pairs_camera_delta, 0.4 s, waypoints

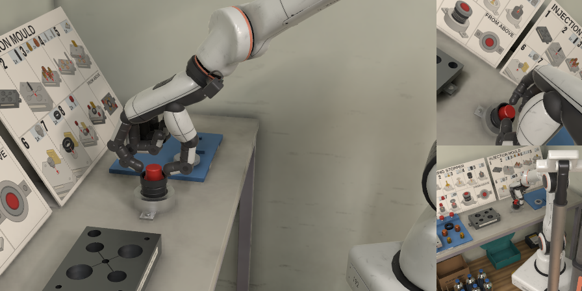R -113 49 1069, -4 91 42, -98 -12 17, 18, tips 24 38 154, 24 94 157, 9 61 101, -14 57 88, -31 57 80. Camera 542, 2 -91 -41

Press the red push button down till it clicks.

position x=+1 y=-14 z=-7 rotation rx=-0.3 ry=+0.5 rz=-0.9 thumb thumb_x=+0 thumb_y=+0 thumb_z=+0 index index_x=+0 index_y=+0 index_z=+0 middle middle_x=+0 middle_y=+1 middle_z=+5 ring ring_x=+0 ring_y=+0 ring_z=+4 little little_x=+1 little_y=+0 little_z=+3
